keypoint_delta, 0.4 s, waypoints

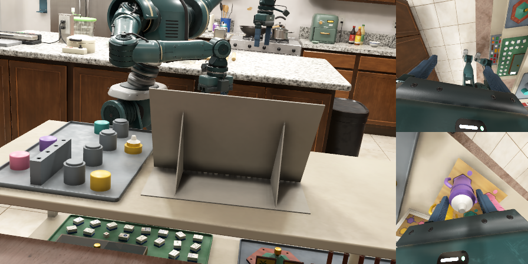R 81 371 1451, 0 100 0, 77 0 63, 64. L 288 184 1960, 0 100 0, -47 0 -88, 110. Base. Camera 494, 2 29 96, 100 -8 0

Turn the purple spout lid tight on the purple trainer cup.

R501500500555500469440500530 L500500500 B500500500
